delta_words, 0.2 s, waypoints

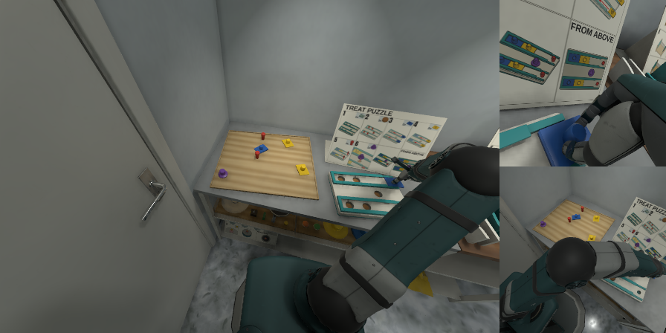R 683 628 450, -5 98 17, 89 -3 45, 10, tips 16 29 124, 15 64 126, 7 44 69. Base. Camera 678, 0 76 65, 100 0 0

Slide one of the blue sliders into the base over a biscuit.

R left 14 away 1 tipleft 1 close 10t500503499i501497499m500500500 B500500500
